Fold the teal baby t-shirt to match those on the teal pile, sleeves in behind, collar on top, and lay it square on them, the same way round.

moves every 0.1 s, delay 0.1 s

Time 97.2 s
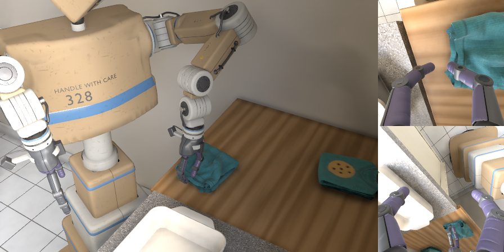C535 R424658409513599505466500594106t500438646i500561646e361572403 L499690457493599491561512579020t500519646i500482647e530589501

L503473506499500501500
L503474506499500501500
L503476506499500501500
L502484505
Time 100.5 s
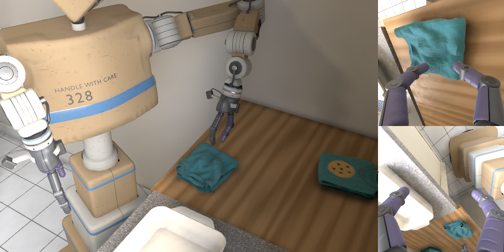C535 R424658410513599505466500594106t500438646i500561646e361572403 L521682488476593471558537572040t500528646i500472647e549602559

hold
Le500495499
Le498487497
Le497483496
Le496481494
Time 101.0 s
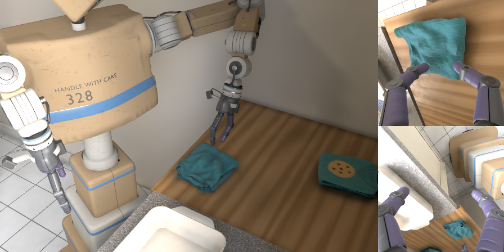C535 R424658410513599505466500594106t500438646i500561646e361573403 L522682488476593471558537572040t500528646i500472647e548597559

Le496481494
Le497486495
hold
hold
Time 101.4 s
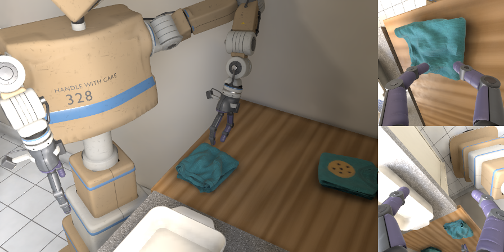C535 R424658410513599505466500594106t500438646i500561646e361572403 L521682488476593471558537572040t500528646i500472647e547592557

L499500501t500498500i500501500
L501505504499500500500t500494500i500505500
L503511506e503514505
L504514507t500499500i500501500e504519505
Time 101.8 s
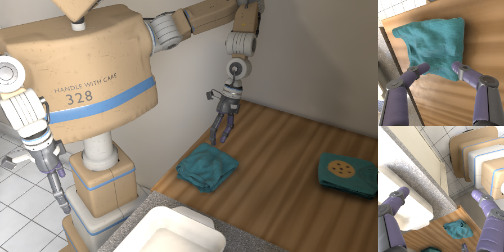C535 R424658410513599505466500594106t500438646i500561646e361572403 L523685489476592470558538572031t500523646i500476647e547595559

L504514507t500492497i500512496e504519506
L503513507499500501500t500499500i500502500e502518506
L503514507e502517507
L502512504t500503501e502513502
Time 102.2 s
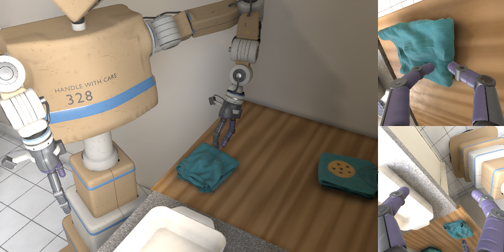C535 R424658410513599505466500594106t500438646i500561646e361572403 L524691491475592470558539571025t500521646i500480646e548603562

L500510502e502509499
L499508500e502506497
L499508500e502507498
L498508500
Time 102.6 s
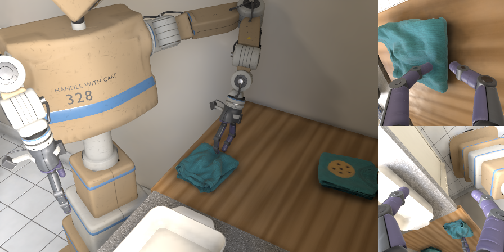C535 R424658410513599505466500594106t500438646i500561646e361572403 L525695492475592470558539571028t500522646i500478647e549607562

L498507501
L499504500
hold
hold
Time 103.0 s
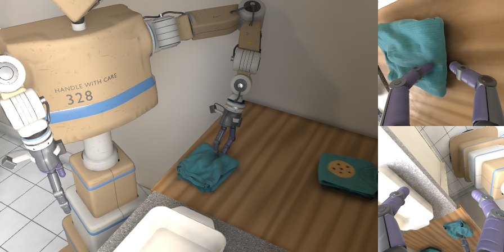C535 R424658410513599505466500594106t500438646i500561646e361572403 L525698492475592470558539571028t500522646i500478647e549608561

hold
L498498500t500495500i500505500
L497499499e501505499
L497500499t500495500i500505500e501506498
L497501499t500495500i500505500e502504499
Lt500495500i500505500e501503497
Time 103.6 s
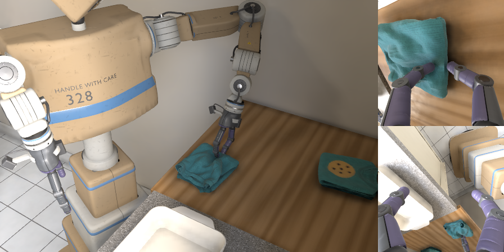C535 R424658410513599505466500594106t500438646i500561646e361572403 L524698491475592470558539571018t500517646i500483647e549610561

L498500499t500495500i500505500
L498500498t500495500i500505500
L497500498t500495500i500505500e501504496
L497500499t500495500i500506500
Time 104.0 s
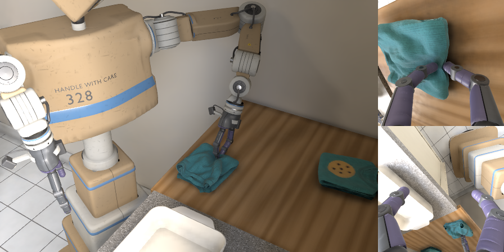C535 R424658410513599505466500594106t500438646i500561646e361572403 L524699490475592470558539571006t500511646i500488647e550611560

L497500499t500495500i500506500
Lt500495500i500506500
Lt500494500i500508499
Lt500497499i500505498
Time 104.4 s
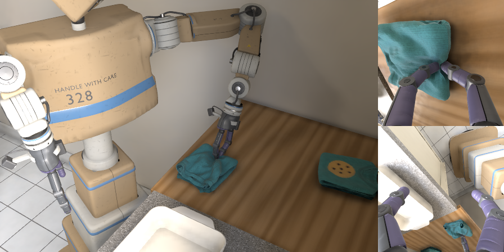C535 R424658410513599505466500594106t500438646i500561646e361572403 L523699490475592470558539571001t500508647i500491649e550611560

Lt500484492i500524488
Lt500471482i500541472
Lt500463474i500550458
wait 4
L499492500501500498500
L498485499503500497500
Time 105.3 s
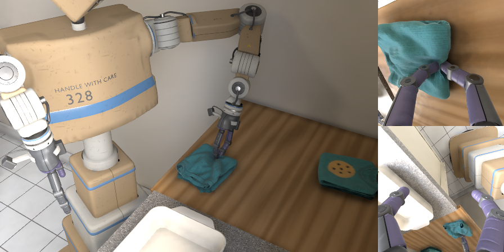C535 R424658410513599505466500594106t500438646i500561646e361572403 L523698490476592470558538572000t500507647i500491648e550611560

L496481497505500496500
L496480496505500496500
L495480496505500496500
L495480496506500495500
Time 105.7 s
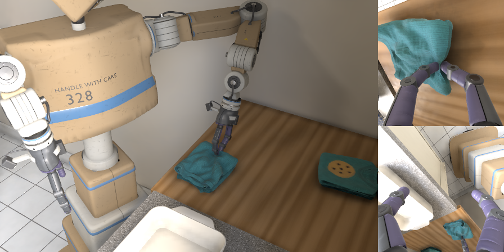C535 R424658409513599505466500594106t500438646i500561646e361572403 L522692489481595476560531574000t500507647i500491648e550605554

L494480495506500495500
L494480494506500496500
L493481493506500496500
L493482492506500495500
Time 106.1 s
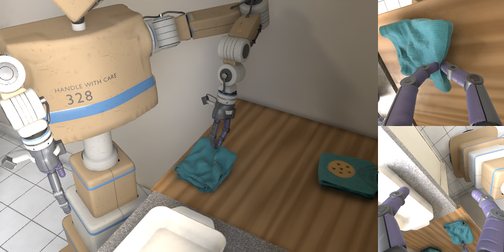C535 R424658410513599505466500594106t500438646i500561646e361572403 L520684486487598484562521576000t500507647i500491648e549597543

L492482492505500495500
L491482491505500496500e490479473
L490483491506500496500e488479472
L490484490506500496500e486481471
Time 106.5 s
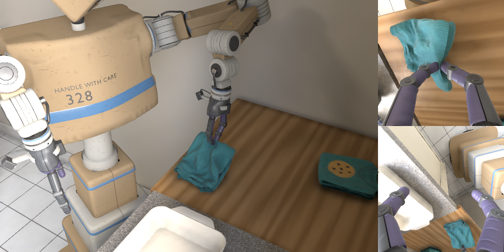C535 R424658410513599505466500594106t500438646i500561646e361572403 L517677483494599492562510577000t500507647i500491648e545588532

L490485490506500496500
L490485489505500496500
L489487488505501496500e481483472
L489488488505501495500e476480472
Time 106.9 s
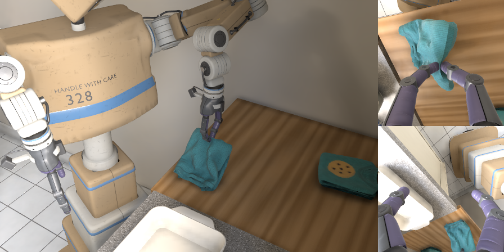C535 R424658409513599505466500594106t500438646i500561646e361572403 L513671478500600500563500578000t500507647i500491648e538581520

L489488488505500495500e476483473
L489489488505500496500e478489475
L493493493503500498500
hold
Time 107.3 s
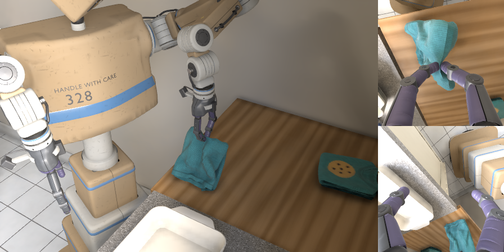C535 R424658409513599505466500594106t500438646i500561646e361572403 L509666473507599508563490577000t500507647i500491648e529576511

hold
hold
hold
L499499501
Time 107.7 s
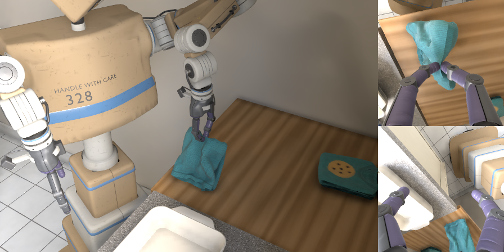C535 R424658409513599505466500594106t500438646i500561646e361572403 L509666473506599508563490577000t500507647i500491648e529576511

L500499501
hold
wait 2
L496497497501500499500
L491495492503500498500e483493484
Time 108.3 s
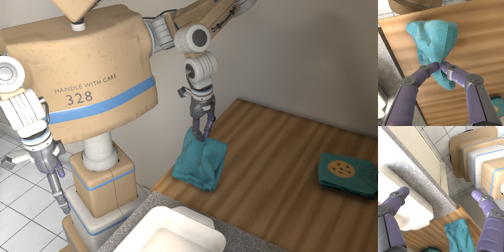C535 R424658409513599505466500594106t500438646i500561646e361572403 L509666472507599508563489577000t500507647i500491648e528575510

L489494489503500497500e476489481
L489494488503500497500e477492482
L490494489503500497500e480496483
L491494490503500498500
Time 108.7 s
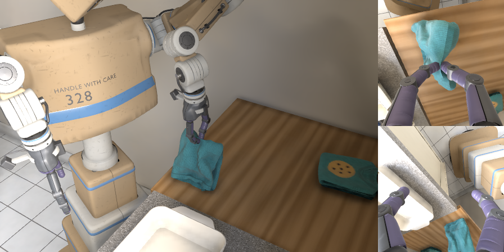C535 R424658409513599505466500594106t500438646i500561646e361572403 L504664466512598514562482576000t500507647i500491648e519572503

L492494491502500499500
L492494492501500499500
L492493493
L492493493501500499500
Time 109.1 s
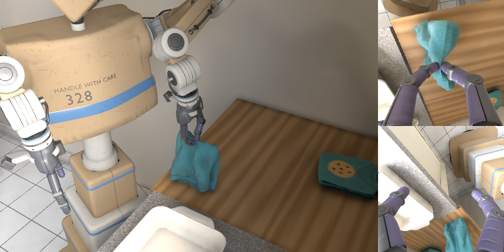C535 R424658409513599505466500594106t500438646i500561646e361572403 L501662463513598516562480576000t500507647i500491648e513571498

L493493492501500499500
L494493493501501499500e482495493
L500489497500503499500e484489501
L505485501500505499500e490488506
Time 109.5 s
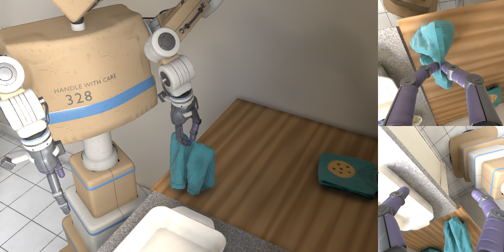C535 R424658409513599505466500594106t500438646i500561646e361572403 L499658459515597517564478574000t500507647i500491648e506569497

L508484504500507500500e496490508
L509484504500507500500
L509484504500507500500
L509483503500507500500
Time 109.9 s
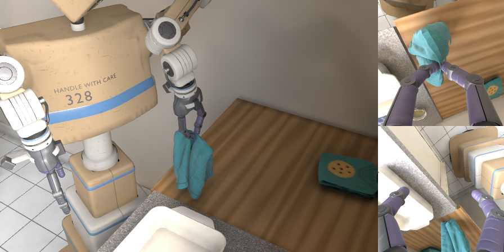C535 R424658409513599505466500594106t500438646i500561646e361572403 L503651460517597515571478567000t500507647i500491648e505564501

L509483503500507500500
L508485503500507500500
L505490503
hold
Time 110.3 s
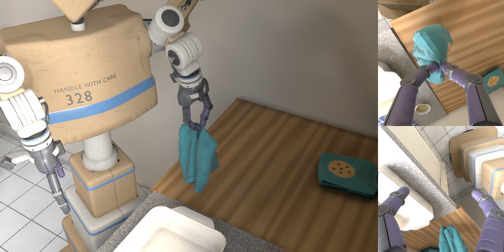C535 R424658409513599505466500594106t500438646i500561646e361572403 L506647461517597514576478561000t500507647i500491648e505561504

hold
hold
hold
hold
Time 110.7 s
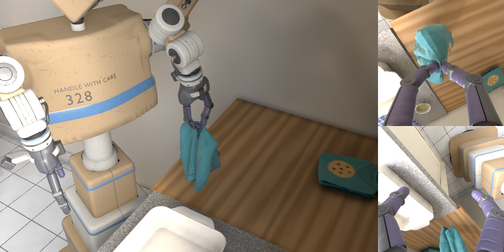C535 R424658409513599505466500594106t500438646i500561646e361572403 L506647461518597514576478561000t500507647i500491648e505561504

hold
hold
hold
hold
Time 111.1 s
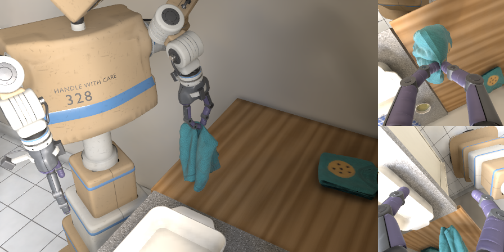C535 R424658409513599505466500594106t500438646i500561646e361572403 L506647461518597514576478561000t500507647i500491648e505561504

hold
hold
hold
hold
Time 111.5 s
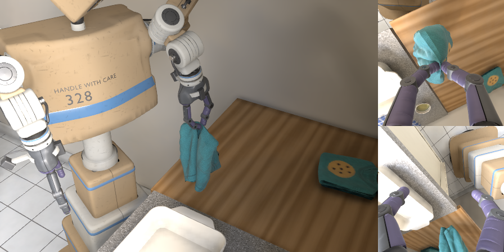C535 R424658409513599505466500594106t500438646i500561646e361572403 L506647461518597514576478561000t500507647i500491648e505561504

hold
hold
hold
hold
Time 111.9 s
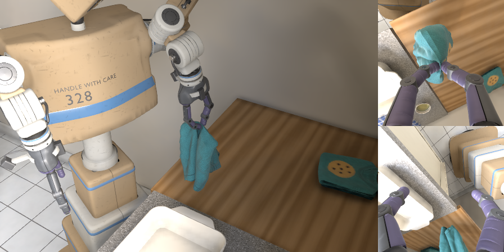C535 R424658409513599505466500594106t500438646i500561646e361572403 L506647461518597514576478561000t500507647i500491648e505561504

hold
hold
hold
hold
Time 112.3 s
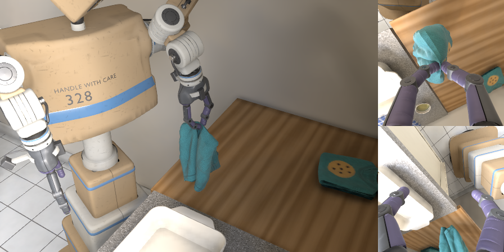C535 R424658409513599505466500594106t500438646i500561646e361572403 L506647461518597514576478561000t500507647i500491648e505561504

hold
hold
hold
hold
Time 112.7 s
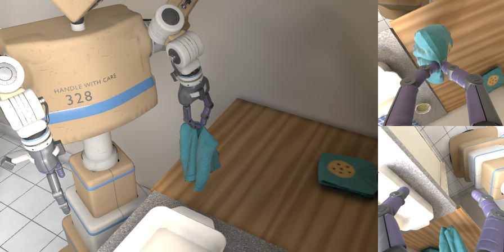C535 R424658409513599505466500594106t500438646i500561646e361572403 L506647461518597514576478561000t500507647i500491648e505561504

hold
L510498504501505499500
L520498506501510498500
L525498507501512497500
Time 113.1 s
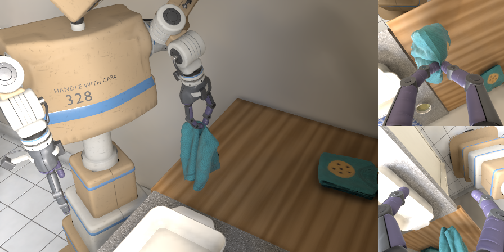C535 R424658409513599505466500594106t500438646i500561646e361572403 L510646461520597514580476556000t500507647i500491648e505561505

L525498507501512497500
L524498508502512496500
L524498508502512496500
L524497507501512497500
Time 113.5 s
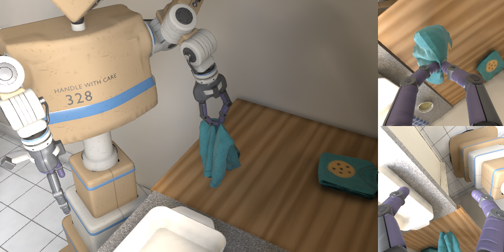C535 R424658409513599505466500594106t500438646i500561646e361572403 L522646464527596511588470538000t500507647i500491648e508559509

L524498507501512497500
L524498507501512497500
L524498507501512496500e510502506
L524498507501511494500
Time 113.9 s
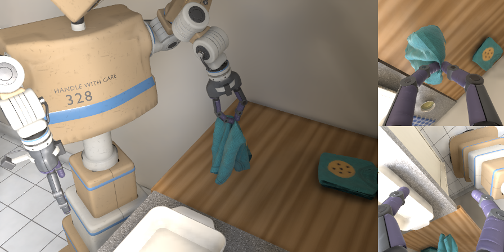C535 R424658409513599505466500594106t500438646i500561646e361572403 L532645466532594508591467524000t500507647i500491648e511559513

L524500508500511492500
L524500508499511491500
L524500508499511491500e515505510
L524500508499511491500
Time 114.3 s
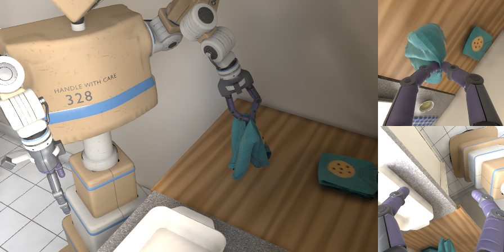C535 R424658409513599505466500594106t500438646i500561646e361572403 L544646469546589500589455507000t500507647i500491648e516559517

L524500508500511491500
L525500508500512491500
L524500508499511491500e515506513
L524500509499511491500e519510515
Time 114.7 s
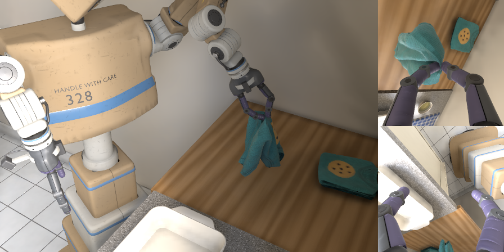C535 R424658409513599505466500594106t500438646i500561646e361572403 L554646471555583492583445495000t500507647i500491648e522561523

L524501509500511491500e519510515
L524501508500511491500e520512516
L524500508499511491500e521515519
L525500508499511491500e520515522
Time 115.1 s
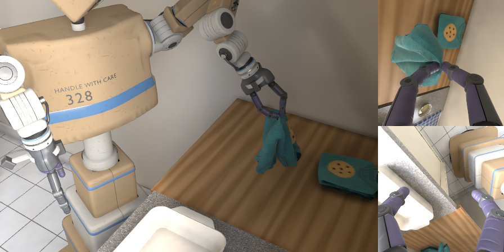C535 R424658409513599505466500594106t500438646i500561646e361573403 L565647474563576482574435482000t500507647i500491648e530566531

L522500508499510492500e518516521
L513500505500507495500
L504499502
L499498500500500499500
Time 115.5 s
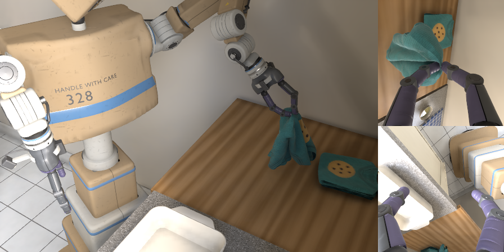C535 R424658410513599505466500594106t500438646i500561646e361572403 L572647476566571475566430475000t500507647i500491648e535571538

hold
hold
hold
hold
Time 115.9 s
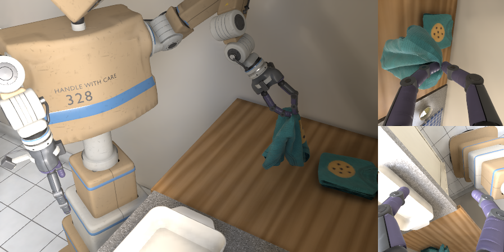C535 R424658409513599505466500594106t500438646i500561646e361572403 L572647476566571475566429475000t500507647i500491648e535570537

hold
hold
hold
hold
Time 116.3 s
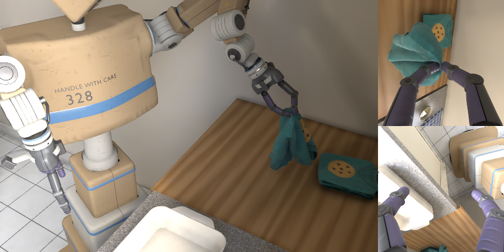C535 R424658409513599505466500594106t500438646i500561646e361572403 L572647476566571475566429475000t500507647i500491648e535570537

hold
hold
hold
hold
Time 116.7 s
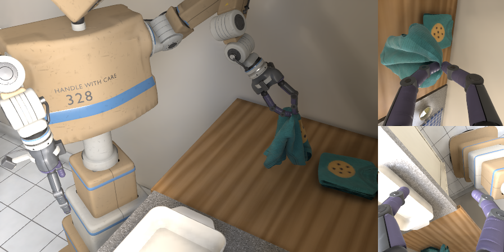C535 R424658410513599505466500594106t500438646i500561646e361572403 L572647476566571475566429475000t500507647i500491648e535570537

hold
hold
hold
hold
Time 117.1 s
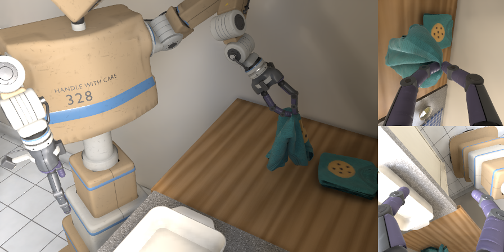C535 R424658409513599505466500594106t500438646i500561646e361572403 L572647476566571475566429475000t500507647i500491648e535570537

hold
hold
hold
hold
